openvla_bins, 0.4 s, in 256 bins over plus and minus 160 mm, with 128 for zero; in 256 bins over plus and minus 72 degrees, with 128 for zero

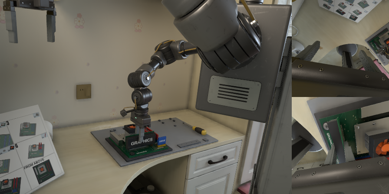R -32 197 1154, -7 96 27, -53 -27 81, 21. L -299 -158 640, -7 96 27, 41 -22 88, 110. Base. Camera 1351, 7 -96 -27

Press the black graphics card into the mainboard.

128 117 125 128 128 128 0 128 128 128 128 128 128 255 128 128 128
